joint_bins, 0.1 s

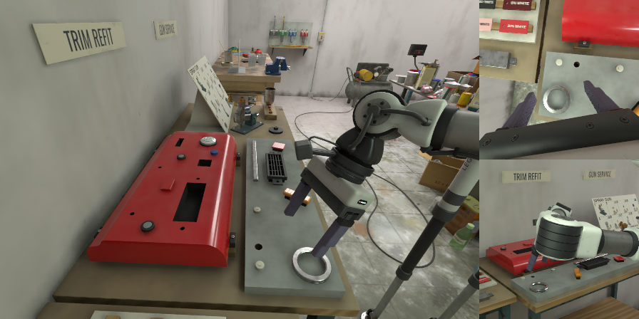R joints -89 101 87 132 103 75 -70, 653 167 954, 38 16 -91, 38 -92 0, 88. Torso joints 634. Base. Camera 752 481 1275, 6 -86 -51, -100 -8 3

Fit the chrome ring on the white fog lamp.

126 125 135 131 135 127 124 203 128 128 128 128
